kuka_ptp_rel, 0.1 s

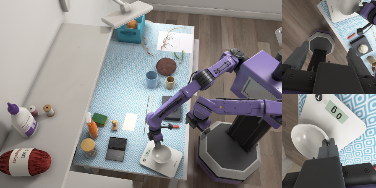R joints 108 -8 -16 60 67 -63 3, 646 -189 77, 9 36 -93, -24 -90 -37, 5. L joints 136 -15 41 50 15 -107 74, 538 -56 386, 0 0 -100, 0 -100 0, 94. Torso joints 719. Camera 1051 233 1488, -32 -46 -83, -80 59 -2

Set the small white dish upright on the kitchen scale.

R: PTP_REL {A1 -0.30, A2 0.05, A3 0.00, A4 -0.24, A5 0.00, A6 0.08, A7 -0.05}
R: GRIP(0.2)
L: PTP_REL {A1 -0.03, A2 -0.03, A3 0.00, A4 -0.07, A5 0.02, A6 -0.05, A7 0.03}
